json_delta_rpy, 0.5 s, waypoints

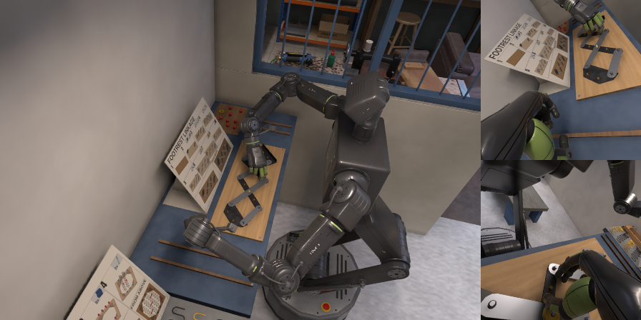R 359 -85 836, -1 0 -100, -54 84 0, 33, tips 27 24 124, 24 72 125, 7 71 125, -10 40 66, -22 39 60. L 488 338 921, 0 0 -100, -38 93 0, 18, tips 17 -24 106, 17 -70 108, 6 -43 74, -10 -40 66, -21 -39 60. Base. Camera 269 937 1950, 12 -69 -71, -98 -21 4

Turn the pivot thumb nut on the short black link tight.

{"right": {"position": {"x": 24.4, "y": -29.2, "z": -1.3}, "rotation": {"roll": 0.2, "pitch": -0.5, "yaw": 0.3}, "grip": 0.37, "thumb": {"thumb_x": -17.2, "thumb_y": -3.0, "thumb_z": 0.5}, "index": {"index_x": 0.0, "index_y": -0.6, "index_z": 0.0}, "middle": {"middle_x": 0.0, "middle_y": 0.2, "middle_z": 0.1}, "ring": {"ring_x": -0.1, "ring_y": -0.1, "ring_z": 0.0}, "little": {"little_x": 0.3, "little_y": 0.0, "little_z": 0.0}}, "left": {"position": {"x": 2.0, "y": 0.9, "z": -1.2}, "rotation": {"roll": -0.1, "pitch": 0.1, "yaw": 0.0}, "grip": 0.19, "thumb": {"thumb_x": -0.3, "thumb_y": 0.9, "thumb_z": -0.3}, "index": {"index_x": -0.1, "index_y": -0.5, "index_z": 0.1}, "middle": {"middle_x": 0.0, "middle_y": 0.0, "middle_z": 0.1}, "ring": {"ring_x": -0.1, "ring_y": -0.4, "ring_z": -0.5}, "little": {"little_x": 0.3, "little_y": 0.1, "little_z": 0.1}}, "base": {"forward": 0.2, "left": 0.4, "turn_left": 0.1}}
